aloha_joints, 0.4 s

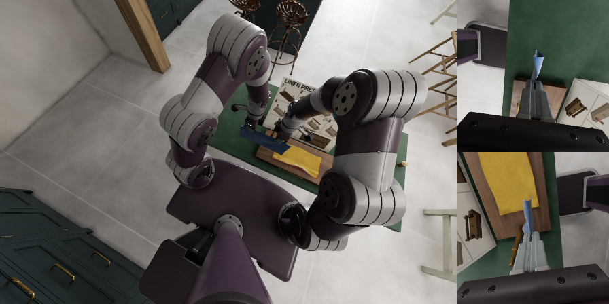R joints -24 22 26 106 1 27 -67, 381 -43 203, -1 0 -100, -100 -1 1, 2. L joints -16 18 29 109 0 23 -73, 379 99 202, 0 -1 -100, 100 1 0, 2. Torso joints 806. Base. Camera -7 29 855, 32 16 -93, 45 -89 0
[-0.282, 0.317, 0.511, 1.910, 0.003, 0.397, -1.282, 0.02, -0.419, 0.390, 0.452, 1.847, 0.011, 0.463, -1.167, 0.02, 0.806, 0.000, 0.000, 0.000]

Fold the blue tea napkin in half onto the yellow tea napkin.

[-0.281, 0.317, 0.511, 1.910, 0.001, 0.397, -1.283, 0.00, -0.420, 0.391, 0.451, 1.845, 0.011, 0.464, -1.165, 0.00, 0.806, -0.001, -0.116, 0.000]
